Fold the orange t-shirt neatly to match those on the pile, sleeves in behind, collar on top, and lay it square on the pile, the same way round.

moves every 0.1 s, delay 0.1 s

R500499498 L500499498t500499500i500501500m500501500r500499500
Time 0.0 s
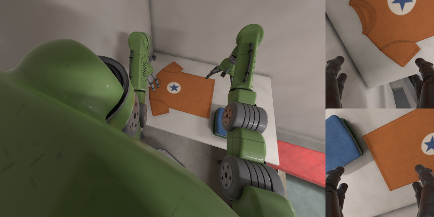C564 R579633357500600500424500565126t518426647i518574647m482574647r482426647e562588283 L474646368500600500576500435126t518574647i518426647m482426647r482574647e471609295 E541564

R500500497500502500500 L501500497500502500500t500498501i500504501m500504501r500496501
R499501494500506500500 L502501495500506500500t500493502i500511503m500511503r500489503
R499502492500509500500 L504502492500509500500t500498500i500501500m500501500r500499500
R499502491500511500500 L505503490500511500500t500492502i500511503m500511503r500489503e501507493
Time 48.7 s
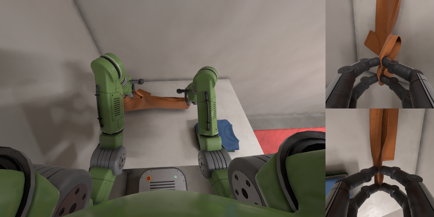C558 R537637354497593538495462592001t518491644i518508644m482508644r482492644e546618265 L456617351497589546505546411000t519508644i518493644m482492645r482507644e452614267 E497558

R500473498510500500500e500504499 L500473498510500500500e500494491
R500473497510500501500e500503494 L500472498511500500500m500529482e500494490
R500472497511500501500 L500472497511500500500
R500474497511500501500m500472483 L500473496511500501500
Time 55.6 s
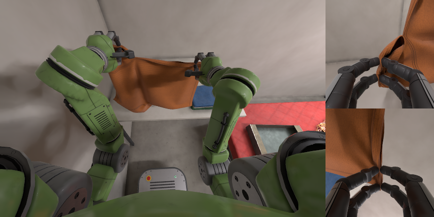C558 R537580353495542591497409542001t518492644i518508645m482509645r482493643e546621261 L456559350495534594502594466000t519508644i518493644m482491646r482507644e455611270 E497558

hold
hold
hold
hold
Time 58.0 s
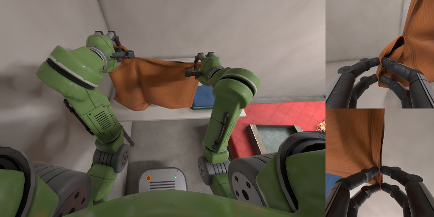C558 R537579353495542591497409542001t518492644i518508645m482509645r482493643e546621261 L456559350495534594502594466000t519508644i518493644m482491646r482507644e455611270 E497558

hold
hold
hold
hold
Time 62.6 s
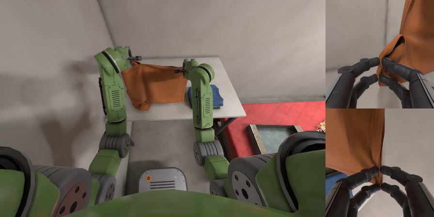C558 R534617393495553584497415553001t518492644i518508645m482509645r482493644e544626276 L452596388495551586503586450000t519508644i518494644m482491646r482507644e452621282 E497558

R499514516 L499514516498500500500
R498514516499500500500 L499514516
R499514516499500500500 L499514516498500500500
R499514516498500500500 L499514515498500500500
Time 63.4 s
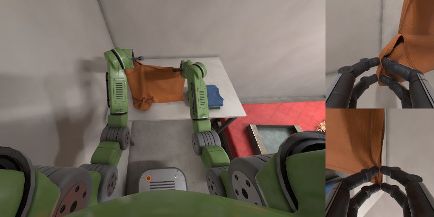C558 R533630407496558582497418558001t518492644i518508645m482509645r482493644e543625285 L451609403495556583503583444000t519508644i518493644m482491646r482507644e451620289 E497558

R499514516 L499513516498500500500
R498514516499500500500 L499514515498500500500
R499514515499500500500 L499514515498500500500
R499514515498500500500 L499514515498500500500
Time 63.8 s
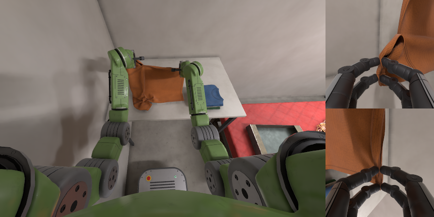C558 R532637415496560580497420560001t518492644i518508644m482509645r482493644e543623292 L450616411495559580504581441000t519508644i518493644m482491646r482507644e451618294 E497558

R499513515 L499514516
R499513516499500500500 L499514516498501500500
R499514516498500500500 L499514516
R499514516 L498513515498500500500
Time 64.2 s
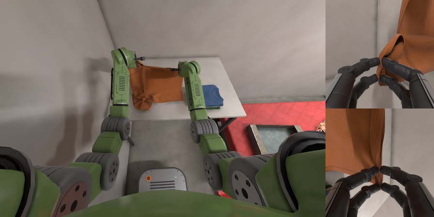C558 R532643422496562578497422562001t518492644i518508644m482509645r482493644e542620298 L450623418496562578503579438000t519508644i518493644m482491646r482507644e451615299 E497558

R499514515499500500500 L498514515498500500500
R499512514499500500500 L499512514498500500500
R500507508 L500508508
R500502502
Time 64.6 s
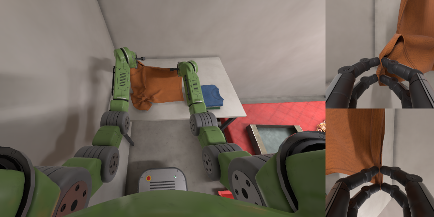C558 R531649429496564577497423564001t518491644i518508644m482509645r482493644e542616304 L449629425496564576503577436000t519508644i518493644m482491646r482507644e451612303 E497558

R500499498
R500497498500499500500
R500498498
hold
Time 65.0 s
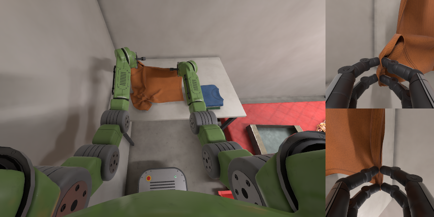C558 R531650429496564577496423564001t518491644i518508644m482509645r482493644e542616304 L450629425496564577503577436000t519508644i518493644m482491646r482507644e451612303 E497558

hold
hold
hold
hold
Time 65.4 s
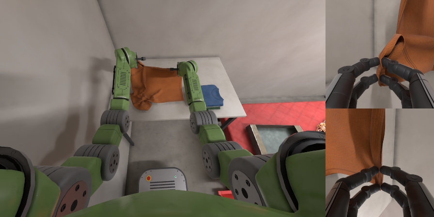C558 R531650429496564577496423564001t518491644i518508644m482509645r482493644e542616304 L450629425496564577503577436000t519508644i518493644m482491646r482507644e451612303 E497558

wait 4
R500499498 B501500500
R500499497 L500499497 B502500500
R500499496 L500499496 B503500500
R500499496 L500499496 B503500500
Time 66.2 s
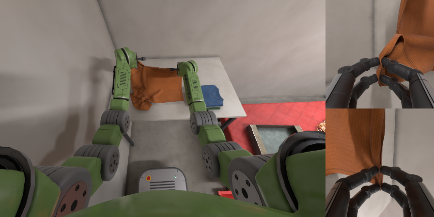C558 R531650429496564577496423564001t518491644i518508644m482509645r482493644e542617303 L450629424496564577503577436000t519508644i518493644m482491646r482507644e451613302 E497558

R500499495 L500499495 B504500500
R500500494 L500499494 B505500500
R500499493 L500499493 B506500500
R501499493 L500499493 B506500500
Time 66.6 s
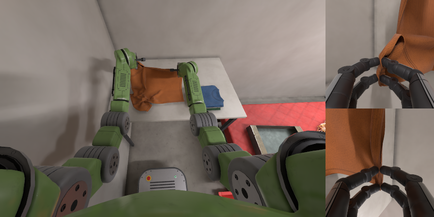C558 R531650427496564577496423564001t518491644i518508644m482509645r482493644e542618302 L450629422496564577503577436000t519508644i518493644m482491646r482507644e451614301 E497558

R501499492 L500499492 B507500500
R501499491 L501499490 B508500500
R500499490 L501499490 B508500501
R500499490 L501500490 B509500501
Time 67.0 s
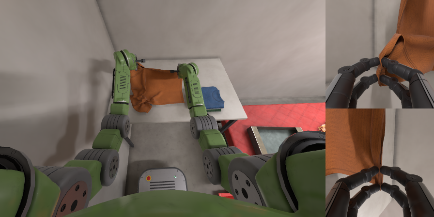C558 R532650424496564577496423564001t518491644i518508644m482509645r482493644e542619299 L450629419496564577503577436000t519508644i518493644m482491646r482507644e451616299 E497558

R500500489 L500499489 B510500500
R501500488 L500499488 B511500500
R501499488 L500499488 B511500500
R501499487 L501499487 B512500500
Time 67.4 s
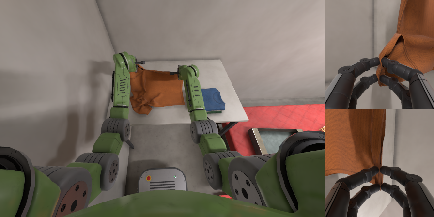C558 R532650419496564577496423564001t518491644i518508644m482509645r482493644e543622295 L450629415496564577503577436000t519508644i518493644m482491646r482507644e451619295 E497558

R500499486 L501499486 B512500500
R500499486 L501500486 B513500501
R501500485 L501500486 B514500501
R501499485 L501499485 B514500500
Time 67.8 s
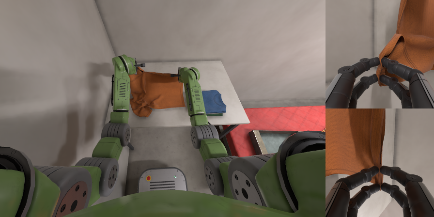C558 R532650413496564577496423564001t518491644i518508644m482509645r482493644e543625290 L450629409496564577503577436000t519508644i518493644m482491646r482507644e451621291 E497558

R501500485 L501500485 B514500500
R501499484e501504494 L501499484e500502488 B515500500
R501499483e501508489 L500498483 B516500501
R500499483 L500499483 B516500501
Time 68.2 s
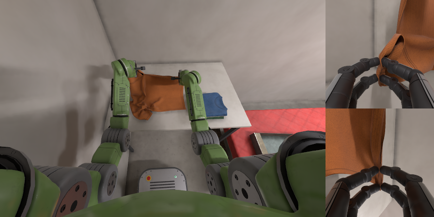C558 R533650408496564577496423564001t518491644i518508644m482509645r482493644e543628285 L451629404496564577503577436000t519508644i518493644m482491646r482507644e451624286 E497558

R500501483 L501501483 B516500500
R501498484 L501499483 B517500500
R501499482 L501499482 B517500500
R501500482 L501499482 B517500501
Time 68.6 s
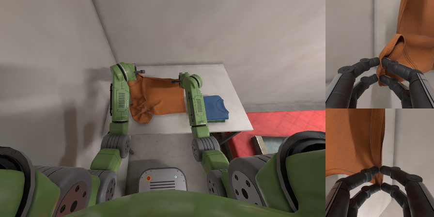C558 R533650400496564577496423564001t518492644i518508644m482509645r482493644e544631278 L451629396496564577503577436000t519508644i518493644m482491646r482507644e451626280 E497558

R501500482 L501500482 B518500501
R501499481 L501499481 B518500501
R501500481 L500499482 B518500500
R501500481 L500500481 B518500500
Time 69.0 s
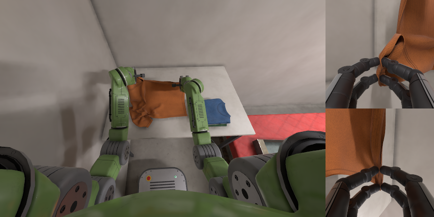C558 R533650393496564577496423564001t518492644i518508644m482509645r482493644e545633271 L451629389496564577503577436000t519508644i518493644m482491646r482507644e451629274 E497558

R501499481 L501500481 B518500500
R501499481 L501499481 B518500500
R501499481 L501499481 B518500501
R501499482 L501500481 B518500501
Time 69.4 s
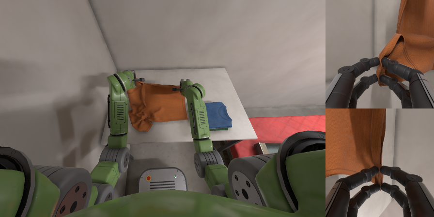C558 R534650385496564577496423564001t518492644i518508644m482509645r482493644e545634264 L452629381496564577503577436000t519508644i518493644m482491646r482507644e451631268 E497558

R501500481 L501500481 B518500501
R501500481 L501499481 B519500500
R501500481 L501499481 B518500500
R501499482 L501500482 B518500500
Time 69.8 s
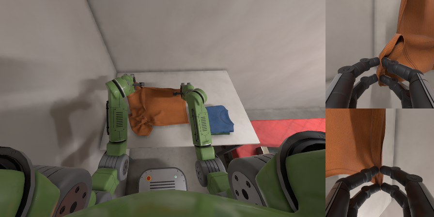C558 R534650378496564577496423564001t518492644i518508644m482509645r482493644e546635257 L452629373496564577503577436000t519508644i518493644m482491646r482507644e451632262 E497558

R501499482 L501500481 B518500501
R501499482 L501499481 B518500501
R501500482 L501499482 B517500500
R501500482 L501499483 B516500500
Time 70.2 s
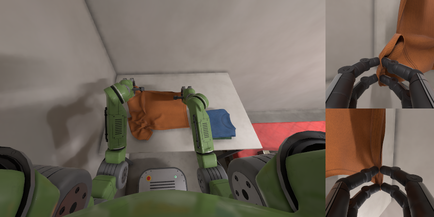C558 R535650370496564577496423564001t518492644i518508644m482509645r482493644e547635250 L453629366496564577503577436000t519508644i518493644m482491646r482507644e450634255 E497558

R501500483 L501500483 B516500500
R500499483e501501492 L501499483e499498484 B516500501
R500499483e502502487 L501499484 B516500501
R501500484e502500486 L500500484 B516500500
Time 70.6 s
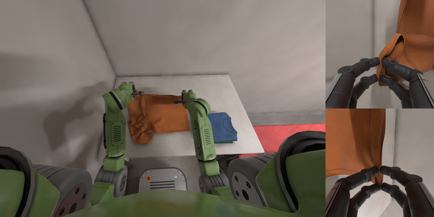C558 R535650364496564577496423564001t518492644i518508644m482509645r482493644e548636244 L453629360496564577503577436000t519508644i518493644m482491646r482507644e450634249 E497558

R501501484e502499486 L500500484 B515500500
R501500485e502499487 L501500485 B514500500
R501499485e502498487 L501499485 B514500501
R501499485e502498488 L501499485 B514500500
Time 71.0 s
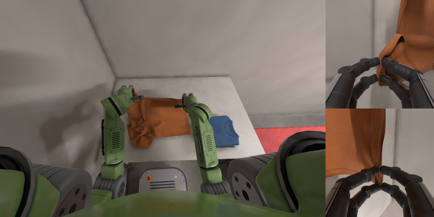C558 R535650358496564577496423564001t518492644i518508644m482509645r482493644e549636238 L453629353496564577503577436000t519508644i518493644m482491646r482507644e449634243 E497558

R501500487e502498489 L500500487 B513500500
R501500488e502498488 L500501487 B512500500
R500499488e502498488 L501499487 B511500501
R500499488e502498489 L501499488 B511500501
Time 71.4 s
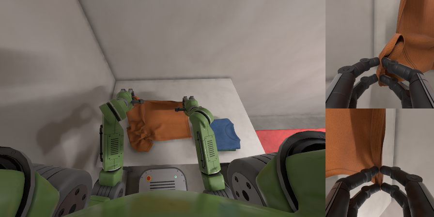C558 R536650353496564577496423564001t518492644i518508644m482509645r482493644e550635233 L453629349496564577503577436000t519508644i518493644m482491646r482507644e449634239 E497558

R501499488e502498490 L500499489 B510500500
R501499489e502498490 L500499490 B510500500
R500499491e502498491 L501499491 B509500500
R500500491e502498492 L501499491 B508500500
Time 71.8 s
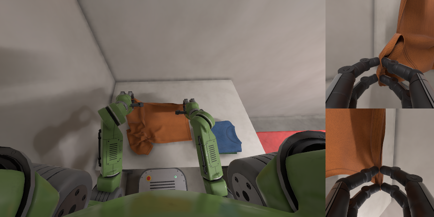C558 R536650349496564577496423564001t518492644i518508644m482509645r482493644e551634229 L454629344496564577503577436000t519508644i518493644m482491646r482507644e448634235 E497558

R500500492e502498493 L500500492 B507500500
R500500492e502498494 L500500492 B507500500
R500499493e502498494 L500499493 B506500500
R501499495e501499495 L500499494 B505500500
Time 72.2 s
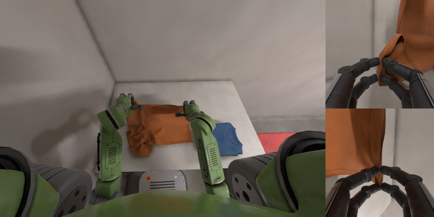C558 R536650346496564577496423564001t518492644i518508644m482509645r482493644e552633226 L454629341496564577503577436000t519508644i518493644m482491646r482507644e447634232 E497558

R501499496e501499496 L500500495 B504500500
R500500496e501499497 L500500496 B504500500
R500500496e501499497 L501499497
Re501499498 L501499497 B502500500
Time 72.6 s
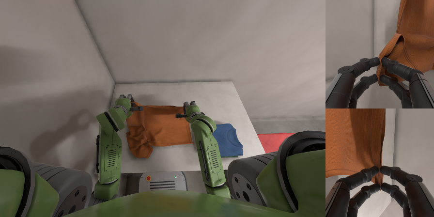C558 R536650344496564577496423564001t518492644i518508644m482509645r482493644e552633224 L454629340496564577503577436000t519508644i518493644m482491646r482507644e447633230 E497558

hold
R500499498
hold
hold
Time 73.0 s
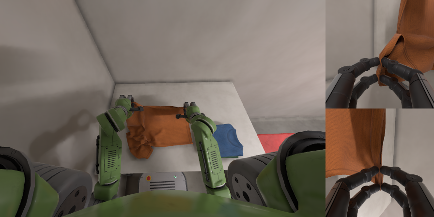C558 R536650344496564577496423564001t518491644i518508644m482509645r482493644e552633224 L454629340496564577503577436000t519508644i518493644m482491646r482507644e447633230 E497558

hold
hold
hold
hold
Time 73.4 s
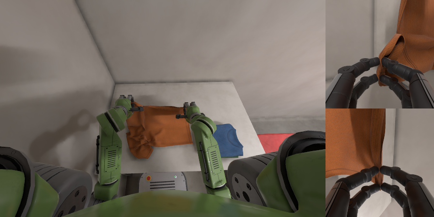C558 R536650344496564577496423564001t518491644i518508644m482509645r482493644e552633224 L454629340496564577503577436000t519508644i518493644m482491646r482507644e447633230 E497558

hold
R500506506496500500500 L500506507497500500500
R500513513492500500500 L499513514495500500500
R499517518490500499500 L499517518493500500500
R499517518489500499500 L499518518493500499500
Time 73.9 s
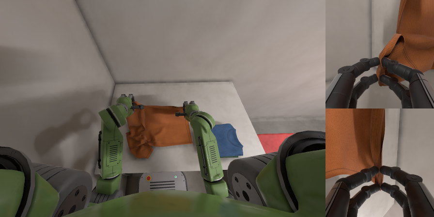C558 R536655348496571571496429570001t518491644i518508644m482509645r482493644e550634232 L454634344496569573503573431000t519508644i518494644m482491646r482507644e448634236 E497558

R499515517489500499500 L499517518493500499500
R500515516490501500500 L500516516494500500500
R500515515490501500500 L500516516494500500500
R499515515490500500500t500519490 L499516516493501499500
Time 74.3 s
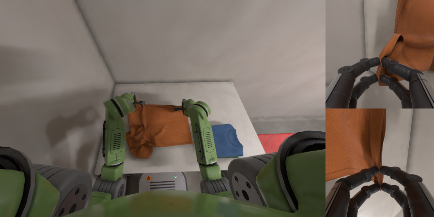C558 R536662355497581559496441580000t518491645i518508644m482509645r482493644e548634245 L454641352496575566503566425000t519508644i518494644m482491646r482507644e449634245 E497558

R499515516490500499500 L499516516493501499500
R499516516490500499500 L500516517494500500500
R500515516490500500500i500473484r500527484 L499516516494500500500
R500515516490500500500 L499516516493500499500
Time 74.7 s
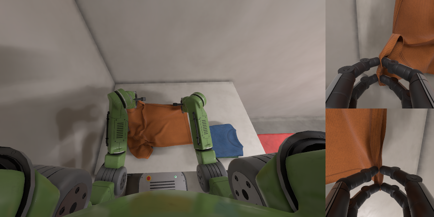C558 R535669362498588547496453588000t518491645i518507644m482508645r482493644e546633258 L453649359497582558503558418000t519508644i518494644m482491645r482507644e450633254 E497558

R500515516490500500500 L499516516493500499500
R499516515490500499500 L500516517494500500500
R499515516490500499500m500472483 L500516517494500500500r500472483
R499515516490500500500 L499516516494500500500
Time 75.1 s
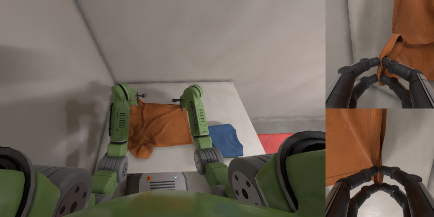C558 R535675367498594535495465594000t518491645i518507644m482508644r482493644e545631268 L453655365497586550504550414000t519508644i518494644m482491645r482507644e450632262 E497558

R500515516490501500500 L499516516494500499500
R500515516491501499500 L499516516493500499500
R499515516491500499500 L499515517494500500500
R499515515491500500500 L499516516494500500500
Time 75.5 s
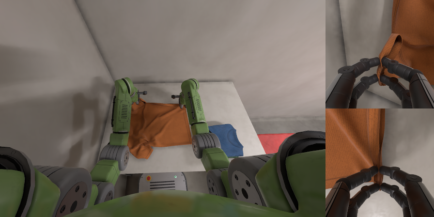C558 R535682374500598521496479598000t518491645i518507644m482508644r482492644e544627283 L453663372498591541504541409000t519508645i518494644m482491645r482507644e451630271 E497558

R500509510493500500500 L500516516494500500500
R500504504496500500500t500520489 L500515515495500499500
R500501500497500500500 L500514514495500499500
R500501500497500500500 L499515513495500500500
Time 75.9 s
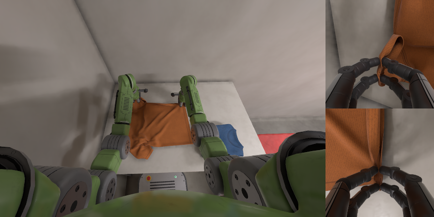C558 R535686377500599511496489599000t518491645i518507644m482508644r482492644e543622293 L453671379499595532505532405000t519508645i518494644m482492645r482507644e451626283 E497558

R500501501497500500500 L499515514495501500500
R500502501497500500500 L499516514495501500500
R500501502497500500500 L499515516495500500500
R500501502497500500500 L500515515495500500500
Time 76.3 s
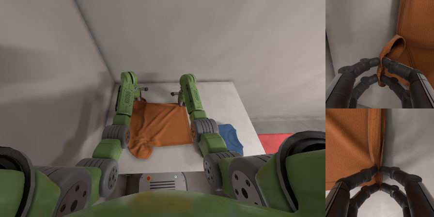C558 R535687378500600506496494600000t518491645i518507644m482508644r482492644e543620297 L452678386499597524504524403000t519508645i518494644m482492645r482507645e451621293 E497558

R500502501497500500500 L500515515495500499500
R500501501497500500500 L499515514495500499500
R500501501497500500500 L499515514495500500500
R500501501497500500500 L499514513496500500500
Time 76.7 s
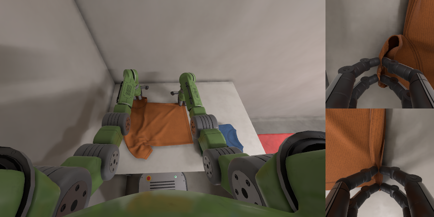C558 R535688379500600502496498600000t518491645i518507644m482508644r482492644e542617301 L452685392499599516504516401000t519508645i518494644m482492645r482508645e451613305 E497558

L500508508498500500500
hold
R500499498
hold
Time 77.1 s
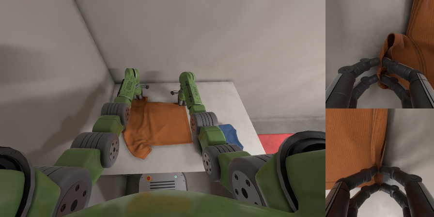C558 R535689379500600500496500600000t518491645i518507644m482508644r482492644e542616302 L452688394499599514504514401000t519508645i518494644m482492645r482508645e451609309 E497558

hold
hold
L500499498
hold
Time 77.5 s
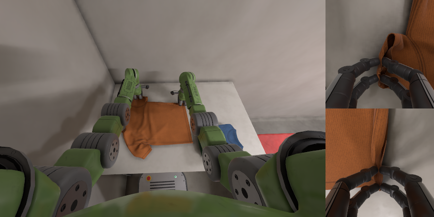C558 R535689379500600500496500600000t518491645i518507644m482508644r482492644e542616302 L452687394499599514504514401000t519508645i518494644m482492645r482508645e451609309 E497558

hold
hold
R500498498 L501491490499500500500
R500497498 L501484482498499500500
